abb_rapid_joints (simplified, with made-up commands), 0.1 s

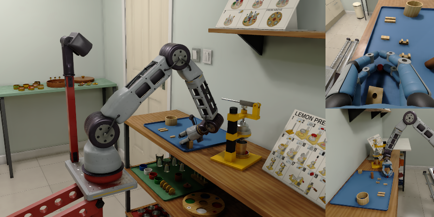R joints 8 43 110 59 67 -61, 792 133 851, -13 81 -57, 99 16 0, 0, tips 18 -8 147, 18 6 147, -18 16 147, -18 -15 146. Torso joints 346. Base. Camera -99 -1177 1449, 49 83 -26, 87 -50 1
MoveAbsJ [7.6,42.8,109.7,58.8,66.5,-61.4], v10, fine, tool0;
g_MoveTo 0.0;
Set_thumb [17.9,-7.9,147.1];
Set_index [18.4,6.1,147.3];
Set_middle [-18.4,15.7,146.8];
Set_ring [-18.4,-14.7,146.4];
Set_torso [346.1];
Set_base [0.0,0.0,0.0];

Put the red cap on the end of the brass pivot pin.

Set_thumb [17.9,-2.5,144.1];
Set_index [18.4,-1.9,142.7];
Set_middle [-18.4,6.7,143.3];
Set_ring [-18.4,-5.7,143.4];
